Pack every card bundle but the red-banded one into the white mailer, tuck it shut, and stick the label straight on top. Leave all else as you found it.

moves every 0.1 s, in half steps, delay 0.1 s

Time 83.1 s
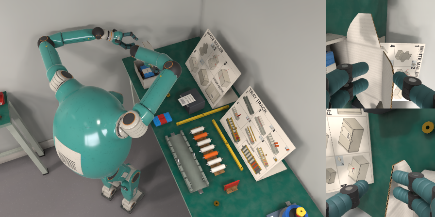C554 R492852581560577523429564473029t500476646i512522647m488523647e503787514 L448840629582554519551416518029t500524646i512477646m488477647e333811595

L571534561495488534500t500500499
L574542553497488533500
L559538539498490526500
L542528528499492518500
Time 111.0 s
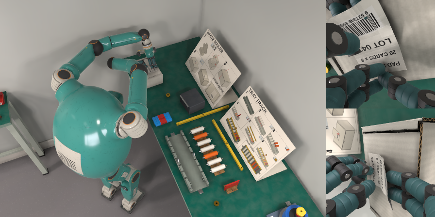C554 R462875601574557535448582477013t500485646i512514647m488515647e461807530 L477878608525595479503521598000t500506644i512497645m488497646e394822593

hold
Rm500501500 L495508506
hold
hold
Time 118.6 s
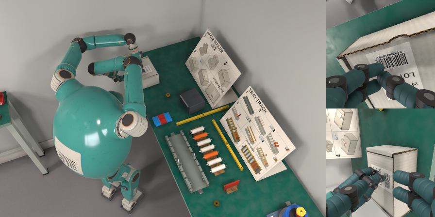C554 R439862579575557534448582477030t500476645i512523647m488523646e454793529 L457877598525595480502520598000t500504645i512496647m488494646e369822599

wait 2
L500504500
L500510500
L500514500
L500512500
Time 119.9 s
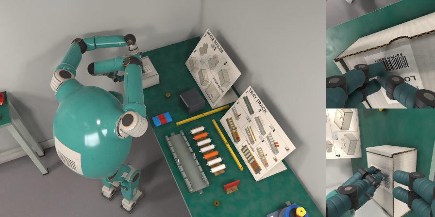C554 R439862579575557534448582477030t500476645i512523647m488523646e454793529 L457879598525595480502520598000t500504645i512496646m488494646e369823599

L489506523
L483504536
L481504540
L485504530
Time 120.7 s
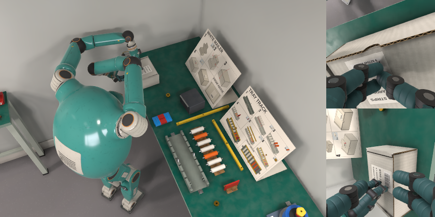C554 R439862579575557534448582477030t500476645i512523647m488523646e454793529 L454878605525595480502520598000t500504645i512495647m488494646e367822599

L499468504i500503499
L505442513t500503500i500498499m500497500
L509428520t500511501i500490500m500491501
L514422526499500501500t500515501i500487500m500487501
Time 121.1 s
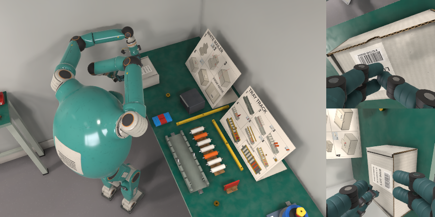C554 R439862579575557534448582477030t500476645i512523647m488523646e454793529 L455867608525595480502520598000t500507645i512493646m488491646e369817600

L515426531t500514501i500487501
L514442526
L509462517m500497500
L504480507i500498500
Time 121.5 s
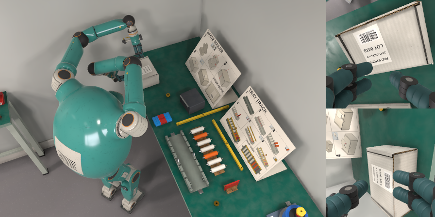C554 R439862579575557534448582477030t500476645i512523647m488523646e454793529 L458854614524595479502521598023t500521646i512481647m488481647e374811600

hold
hold
hold
hold
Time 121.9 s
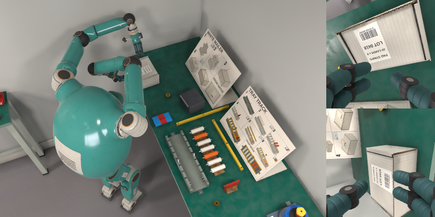C554 R439862579575557534448582477030t500476645i512523647m488523646e454793529 L458854614524595479502521598024t500521646i512480647m488480647e375810600

hold
hold
hold
hold
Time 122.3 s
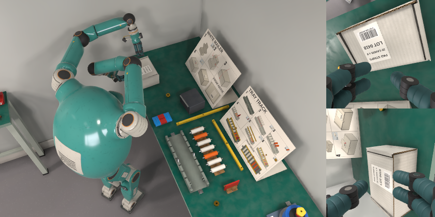C554 R439862579575557534448582477030t500476645i512523647m488523646e454793529 L458854614524595479502521598024t500521646i512480647m488480647e375810600

hold
hold
hold
hold
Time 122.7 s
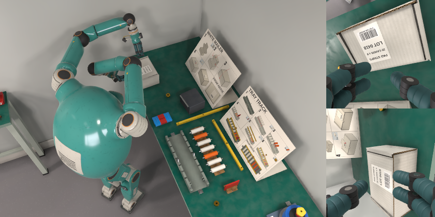C554 R439862579575557534448582477030t500476645i512523647m488523646e454793529 L458854614524595479502521598024t500521646i512480647m488480647e375810600

done
